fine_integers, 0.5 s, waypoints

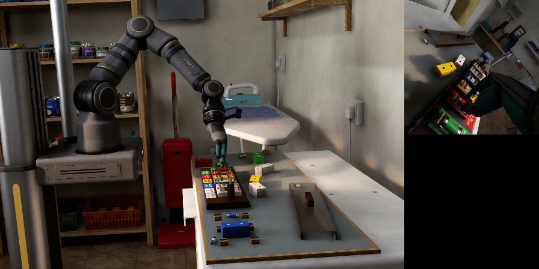R 419 -114 69, 1 0 -100, -2 -100 0, 8, tips 13 25 105, 13 54 106, 6 38 53. Base. Camera 304 -1425 399, 5 98 -18, 100 -6 -4
41938,-11440,6934,31413,-362,112,837,1291,2490,10490,1310,5413,10553,572,3761,5320,0,0,0

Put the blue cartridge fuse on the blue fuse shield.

41703,-23676,12345,31335,-2245,-7,1222,1304,2177,10488,1298,5714,10556,474,3704,6070,-8,7,0
